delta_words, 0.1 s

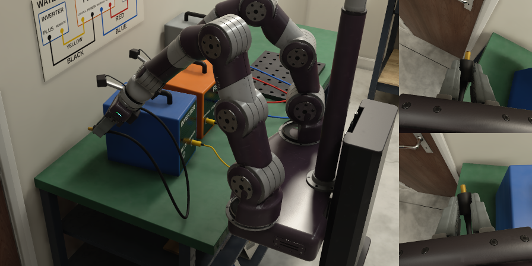R -211 824 1400, -71 70 9, 14 1 99, 21. L -250 795 1211, -64 76 11, 16 -1 99, 21. Base. Camera 2019, 1 55 83, 100 -2 0

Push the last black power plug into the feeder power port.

R right 33 up 28 near 1 ccw 7 tipleft 1 close 21 L right 21 up 17 near 6 tipleft 1 close 21 B500500500
